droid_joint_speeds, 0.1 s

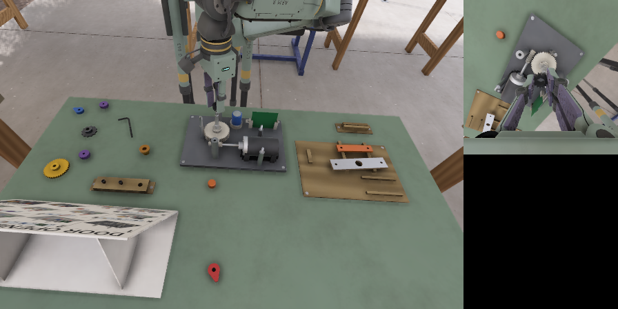R joints -64 110 61 125 57 100 0, 554 -33 1005, 2 0 -100, -93 -36 -2, 21. Torso joints 606. Base. Camera 1026 -79 1411, -59 12 -80, 14 99 4

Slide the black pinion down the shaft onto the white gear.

[-0.03, -0.04, 0.03, 0.12, 0.04, -0.06, -0.04, 0.90, 0.001, 0.000, 0.000, 0.00]
